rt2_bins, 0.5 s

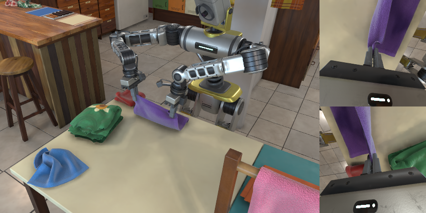R 384 -213 948, -3 14 -99, 100 5 -2, 3. L 376 -1 938, 4 -14 -99, -100 -4 -3, 4. Base. Camera 1223 538 1659, -67 -48 -56, -59 81 1

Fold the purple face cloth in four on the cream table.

0 104 125 113 129 121 125 254 107 127 114 130 105 126 255 128 128 128
